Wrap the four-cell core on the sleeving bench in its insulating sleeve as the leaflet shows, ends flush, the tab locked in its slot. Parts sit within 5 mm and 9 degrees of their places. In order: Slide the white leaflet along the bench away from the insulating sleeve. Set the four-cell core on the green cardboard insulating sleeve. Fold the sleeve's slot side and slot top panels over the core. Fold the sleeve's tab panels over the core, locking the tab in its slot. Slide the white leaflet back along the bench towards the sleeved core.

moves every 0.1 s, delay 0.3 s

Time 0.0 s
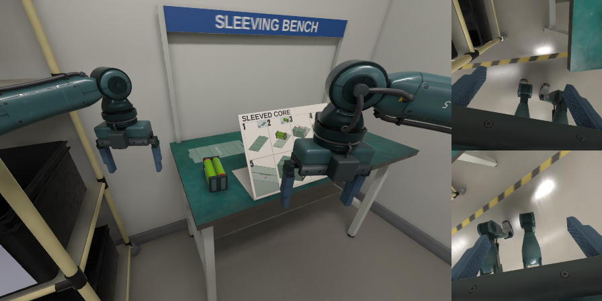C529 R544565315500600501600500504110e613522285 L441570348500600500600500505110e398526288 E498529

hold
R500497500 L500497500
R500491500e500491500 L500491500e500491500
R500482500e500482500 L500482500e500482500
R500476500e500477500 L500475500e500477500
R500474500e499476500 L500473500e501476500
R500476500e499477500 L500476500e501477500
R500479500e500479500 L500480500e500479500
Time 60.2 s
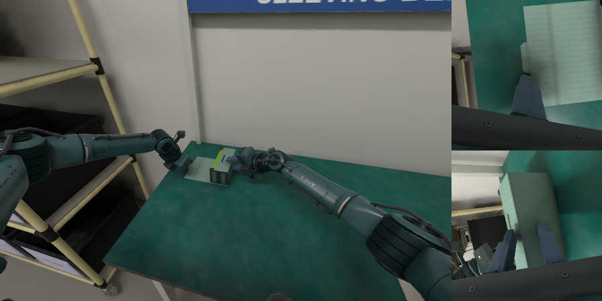C536 R506613385434550557552584487032e575575287 L459627389517591539585506448000e407550312 E515536

hold
L503500499
L503498499
L503497499
L503496499
L504495499
L504494499
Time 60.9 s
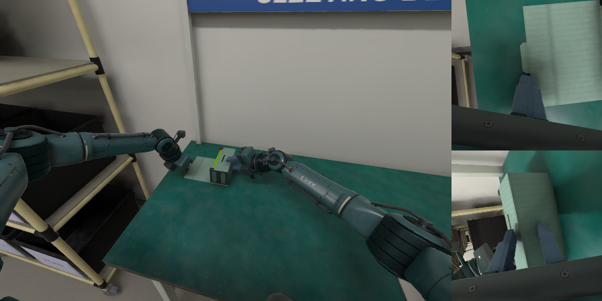C536 R506613384434550557552584487032e575575286 L459626389517591539585507448000e407549313 E515536

L504494499
L504495499
L504496499
L503496500
L495497507
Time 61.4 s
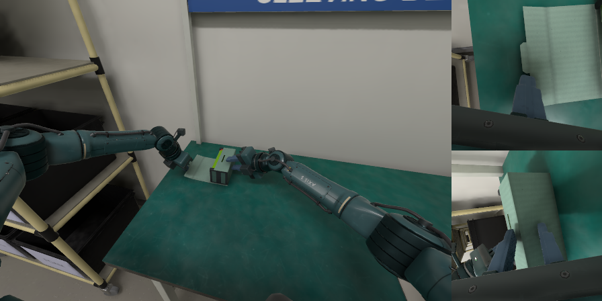C536 R506613384434550557552584487032e575575287 L460624389517591539585507448000e407548312 E515536

L488499514
L489500512
L495500505
hold
hold
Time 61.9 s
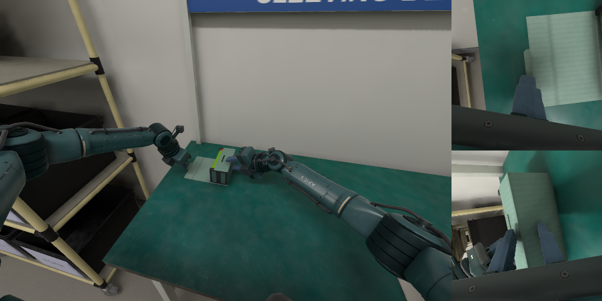C536 R506613384434550557552584487032e575575287 L457623392517591538585506448000e407549313 E515536

L500504496501493500500
L500508492501487501500
L500509491501486501500
L501508493501489501500
L503507495501493501500
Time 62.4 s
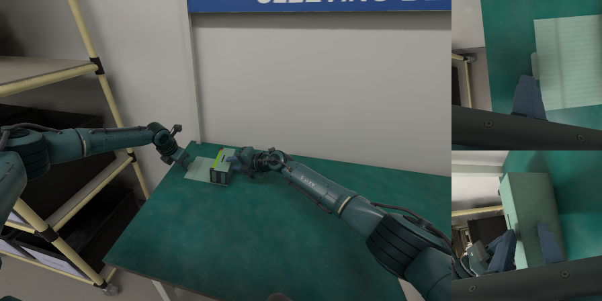C536 R506613384434550557552584487032e575575287 L456624391515590540588506453000e407549312 E515536

L505505497
L506503499
L506502499
L506501499
hold
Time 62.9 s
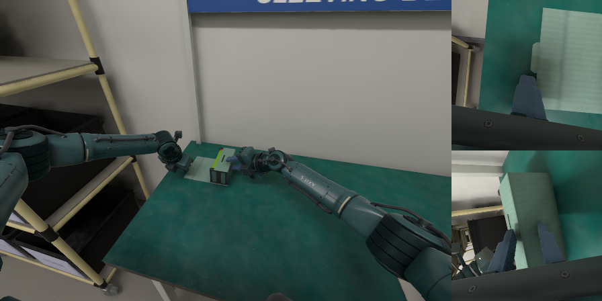C536 R506613384434550557552584487032e575575287 L457627389507590543594509466000e408549313 E515536

L502499500
L501498500e501496501
L501497500
L500497500
hold
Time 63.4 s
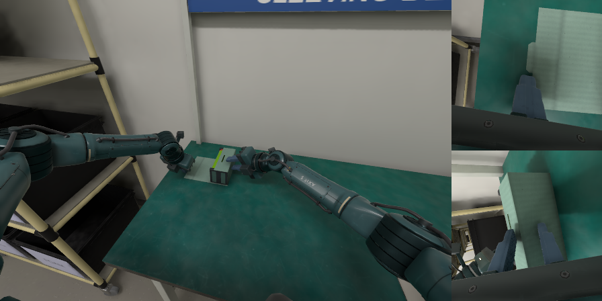C536 R506613384434550557552584487032e575575287 L459627388508590543594508466000e409549313 E515536

hold
hold
L497499502499507499500
L494499503498513499500
L494502503498514499500
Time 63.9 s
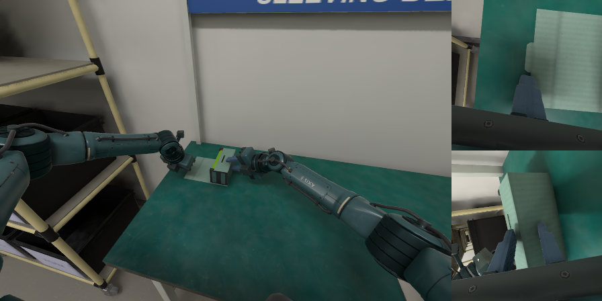C536 R506613384434550557552584487032e575575286 L459626388508590543594508466000e408548313 E515536

L498504502499512499500
L501505500
L504505499500502500500
L506503499
L506502499
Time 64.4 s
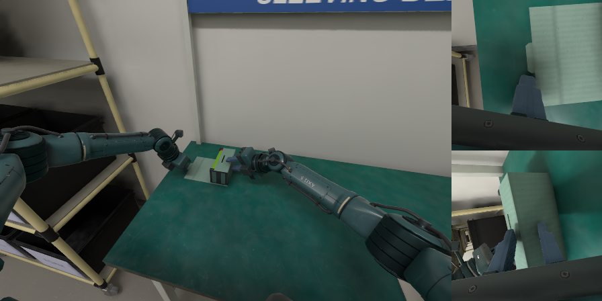C536 R506613384434550557552584487032e575575286 L457627389517591538585506448000e407550312 E515536

L506502499
L505501499
hold
hold
hold
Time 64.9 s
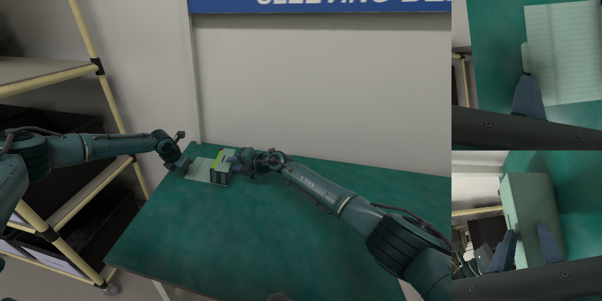C536 R506613385434550557552584487032e575575287 L459627389517591538585507448000e408550313 E515536

L503500499
hold
hold
L502499500
L502498500
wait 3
L502499500
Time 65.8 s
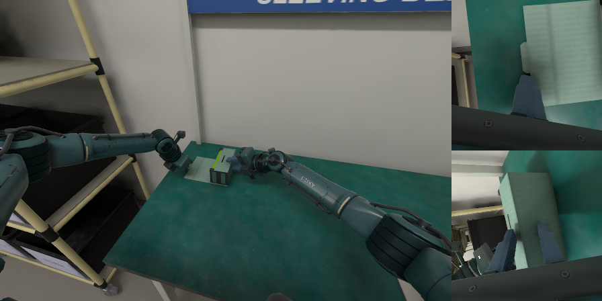C536 R506613384434550557552584487032e575575286 L459627389517591538585506448000e407550313 E515536

L502498500
hold
hold
hold
L502499500
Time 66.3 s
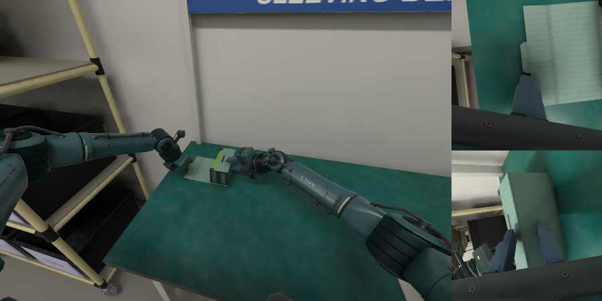C536 R506613384434550557552584487032e575575286 L459627389517591538585506448000e407550313 E515536

L503498500
hold
L503498499
L503498499
L503498499
L503498500
